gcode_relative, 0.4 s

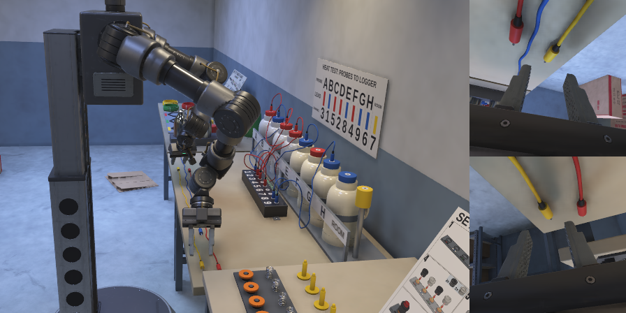R 283 -464 805, -8 -65 -76, 99 -13 0, 42. L 286 325 805, -11 65 -76, -99 -17 0, 42. Base. Camera 118 -1598 1460, 20 93 -31, 98 -20 5

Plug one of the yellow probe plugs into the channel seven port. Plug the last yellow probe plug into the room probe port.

T1 G91 G1 X1.3 Y-0.9 Z-18.0 A0.0 B0.0 C0.5 S15.4
T2 G91 G1 X-0.5 Y-1.1 Z-18.0 A0.0 B0.0 C0.0 S14.9
